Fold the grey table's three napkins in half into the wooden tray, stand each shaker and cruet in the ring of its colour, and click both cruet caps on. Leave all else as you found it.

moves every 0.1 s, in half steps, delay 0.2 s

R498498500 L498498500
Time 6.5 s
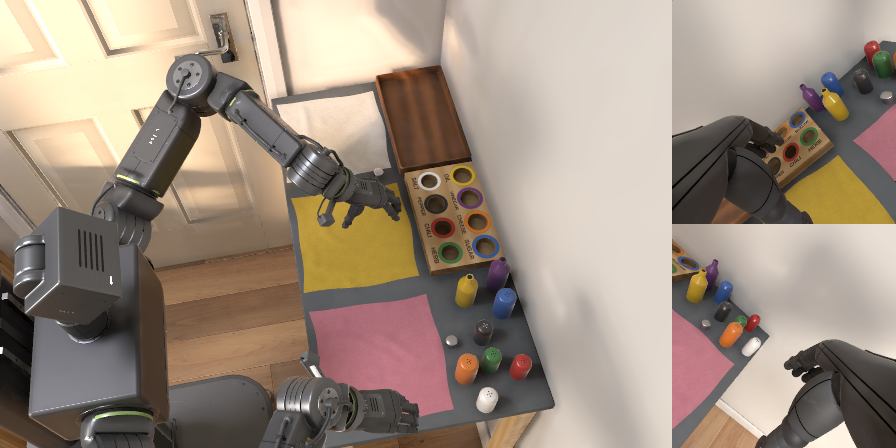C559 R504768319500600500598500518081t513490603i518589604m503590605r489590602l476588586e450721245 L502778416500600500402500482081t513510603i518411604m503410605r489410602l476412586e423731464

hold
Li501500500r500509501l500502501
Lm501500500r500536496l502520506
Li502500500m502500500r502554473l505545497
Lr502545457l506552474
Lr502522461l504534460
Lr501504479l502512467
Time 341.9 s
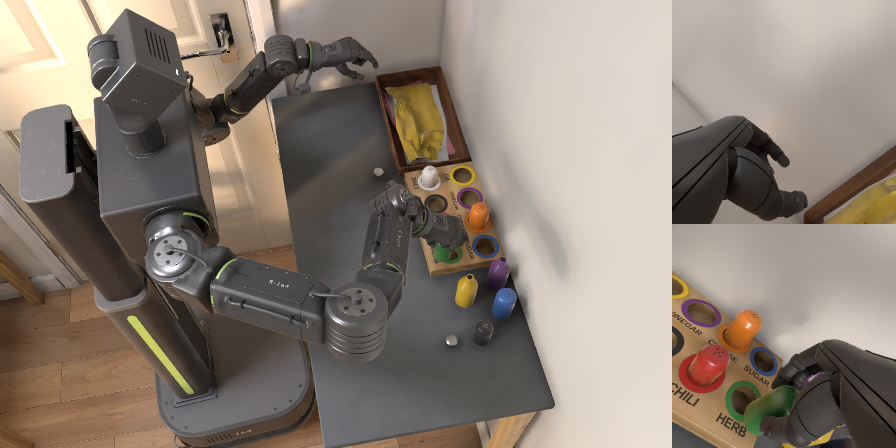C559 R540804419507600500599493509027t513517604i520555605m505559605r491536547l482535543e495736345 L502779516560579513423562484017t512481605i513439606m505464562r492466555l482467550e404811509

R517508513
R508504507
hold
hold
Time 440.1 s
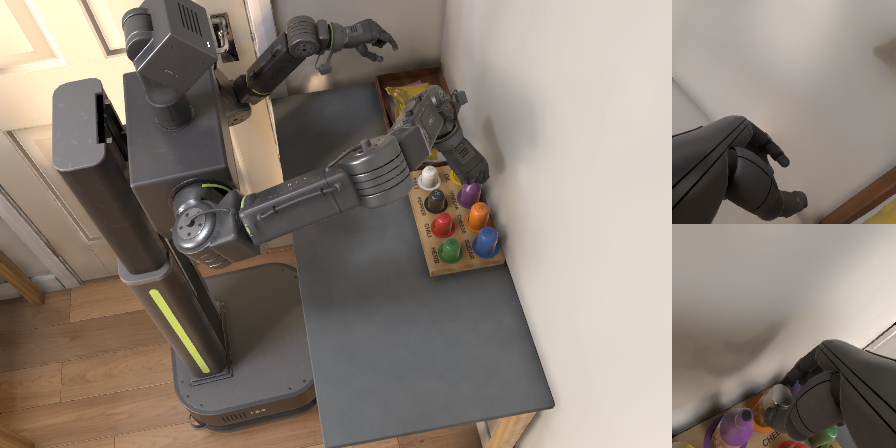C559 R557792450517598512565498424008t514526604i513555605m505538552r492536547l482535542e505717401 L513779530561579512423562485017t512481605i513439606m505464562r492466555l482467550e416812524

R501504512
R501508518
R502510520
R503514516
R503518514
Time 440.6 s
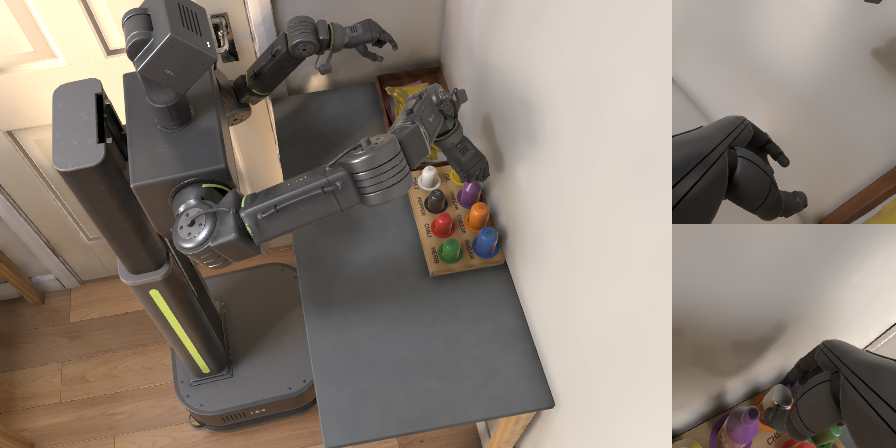C559 R557792452517598512565498424008t514526604i513555605m505538552r492536547l482535542e505718402 L513779530561579512423562485017t512481605i513439606m505464562r492466555l482467550e416812524

R501518510
R500516506
R500510502
Rt502512497
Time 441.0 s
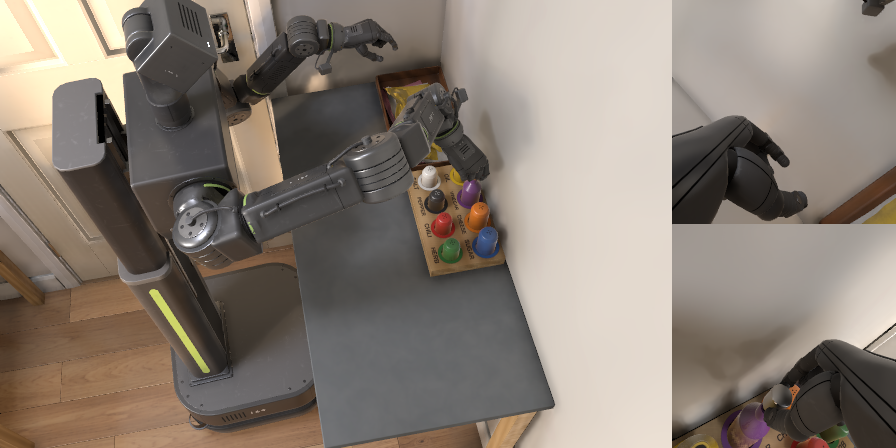C559 R558795455517598512565498424008t514526604i513555605m505538552r492536547l482535542e506721405 L514779530561579512423562485017t512481605i513439606m505464562r492466555l482467550e416812524

hold
hold
hold
hold
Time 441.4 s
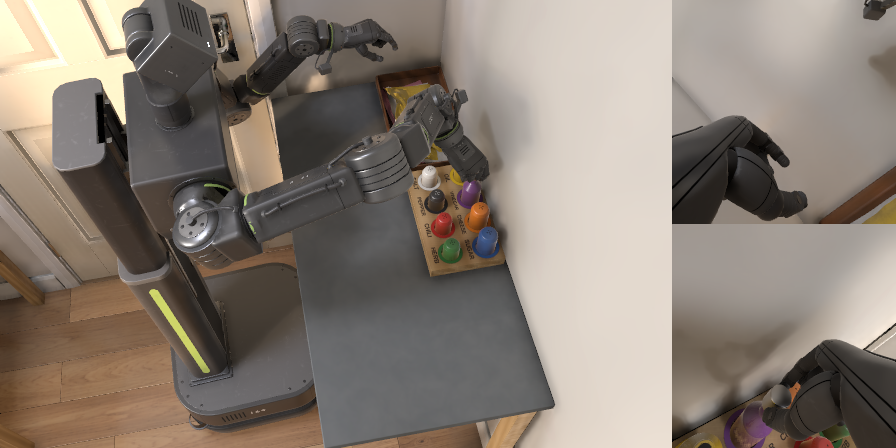C559 R558796455517598512565498424009t515525604i513555605m505538552r492536547l482535542e506722406 L513779530561579512423562485017t512481605i513439606m505464562r492466555l482467550e416812524

R498500498
R498502496t500514496
R496504496
R496504496
R498506498
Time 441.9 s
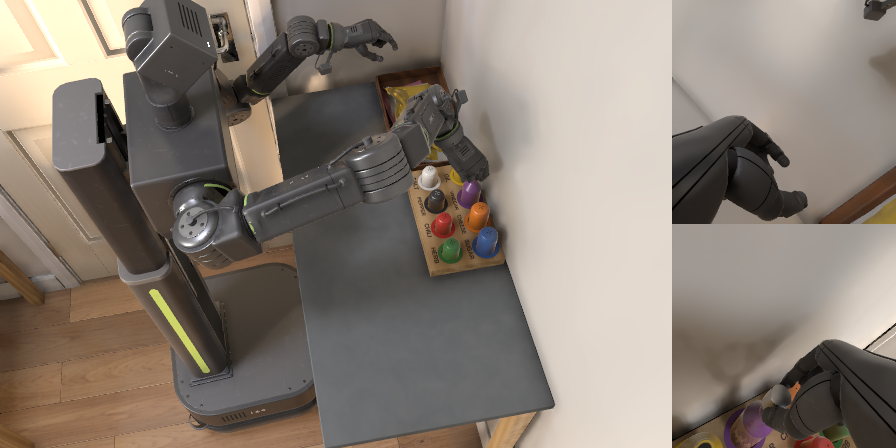C559 R558797455517598512565498424008t515525604i513555605m505538552r492536547l482535542e506722406 L513779530561579512423562485017t512481605i513439606m505464562r492466555l482467550e416812524

R498506498
R498506498
R498506498
R498506498
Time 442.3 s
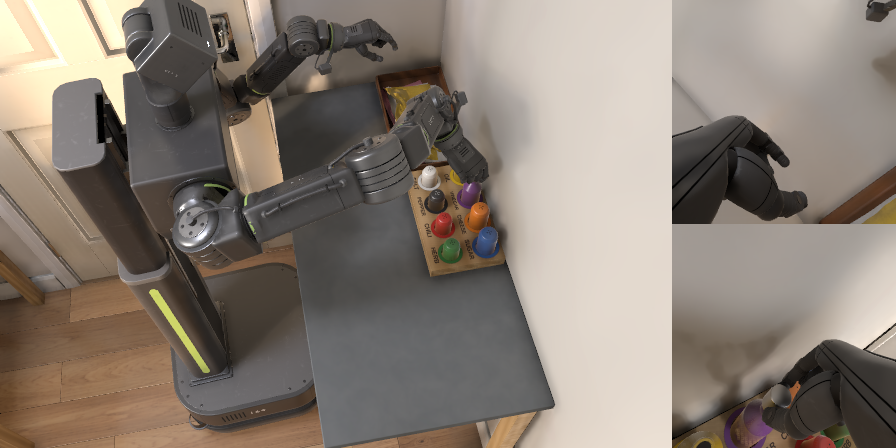C559 R558798455517598512565498424008t515525604i513555605m505538552r492536547l482535542e506722406 L513779530561579512423562485017t512481605i513439606m505464562r492466555l482467550e416812524

R498506498
R498506498
R498504498
R498504498
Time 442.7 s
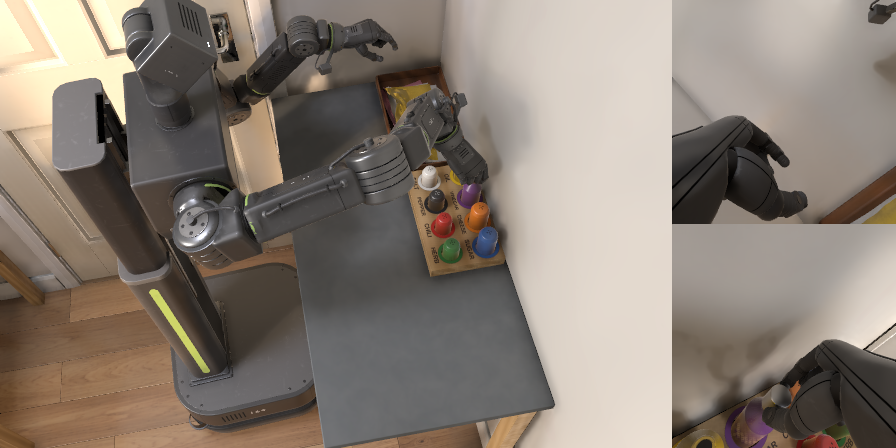C559 R558799455517598512565498424008t515525604i513555605m505538552r492536547l482535542e506723406 L513779530561579512423562485017t512481605i513439606m505464562r492466555l482467550e416812524

R498504498t499513496
R498506498
R498506498
R498508498
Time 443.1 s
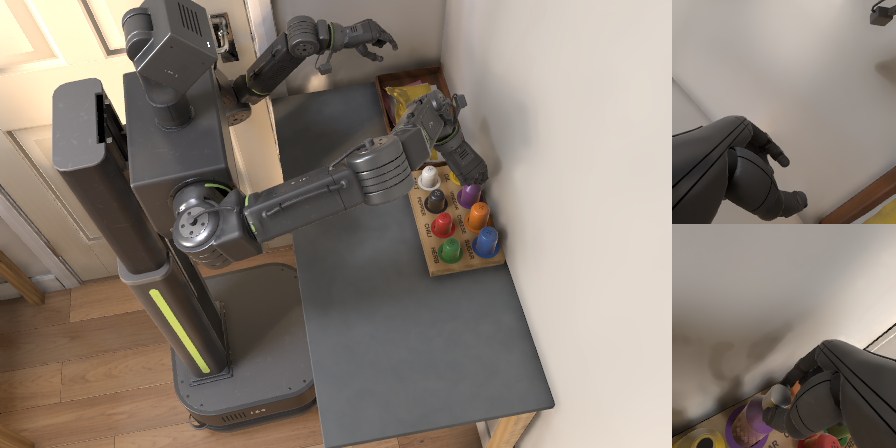C559 R558800455517598512565498424008t515525604i513555605m505538552r492536547l482535542e506724406 L513779530561579512423562485017t512481605i513439606m505464562r492466555l482467550e416812524

R498508498
R500498498
hold
hold
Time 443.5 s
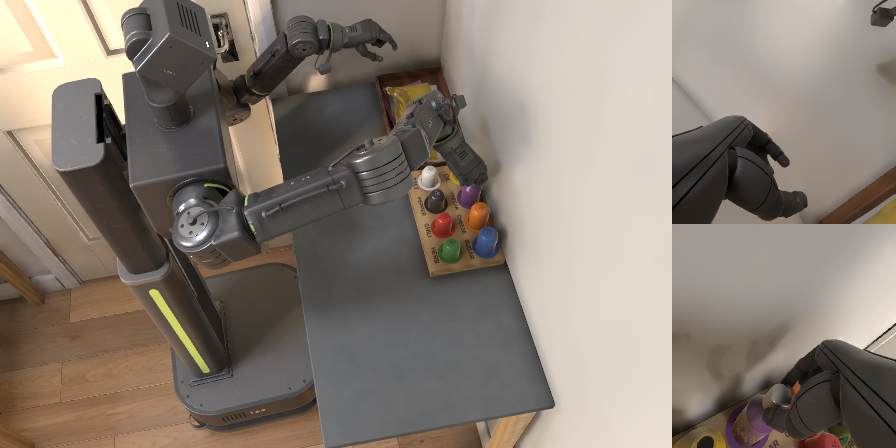C559 R558800455517598512565498424008t515525604i514555605m505538552r492536547l482535542e506724406 L513779530561579512423562485017t512481605i513439606m505464562r492466555l482467550e416812524

hold
hold
hold
Rt500520493i503480492m500500501l500500501
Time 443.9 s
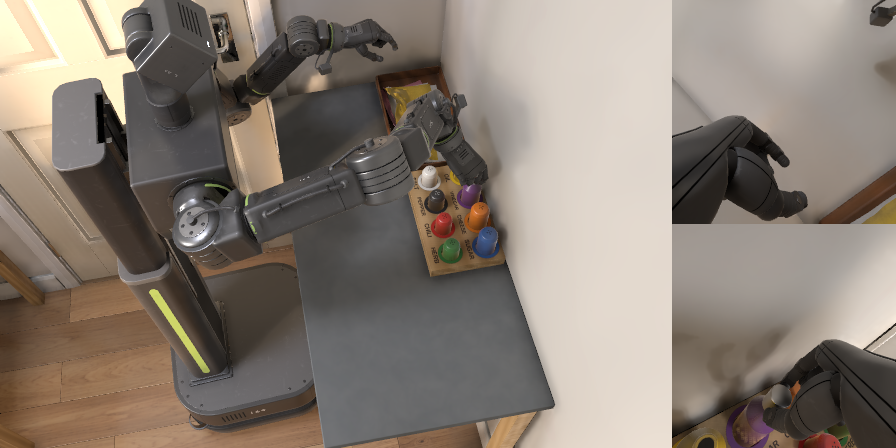C559 R558800455517598512565498424008t514525604i513555605m505538552r492536547l482535542e506724406 L513779530561579512423562485017t512481605i513439606m505464562r492466555l482467550e416812524

Rt501526489i504474488
Rt502527489i504473488
Rt502527488
Rm500500499
R498502498l501500499
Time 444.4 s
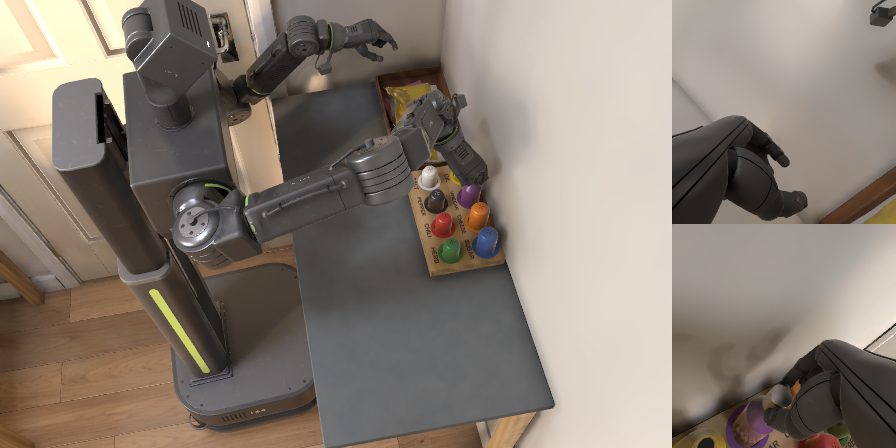C559 R558800455517598512565498424007t513526604i514554605m505538553r492536547l481535543e506724406 L513779530561579512423562485017t512481605i513439606m505464562r492466555l482467550e416812524

R498504498
hold
R498506496
R498508496
